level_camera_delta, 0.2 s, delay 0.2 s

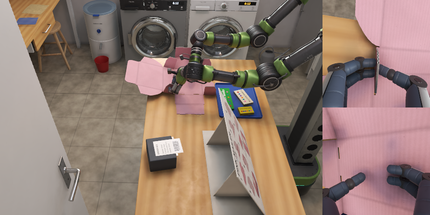R 150 1012 1279, -25 92 -31, -6 31 95, 39, tips 0 -29 129, 12 28 130, -12 27 129. L 47 983 1165, -47 87 13, 6 -11 99, 0, tips 0 8 129, 12 -7 130, -12 -7 130. Base. Camera 1025, 0 69 72, 100 0 0

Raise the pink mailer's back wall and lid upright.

R501515500498499500511i500500500m500520508 L536506501493502513500t500492494i500508496m500508496 B500500500
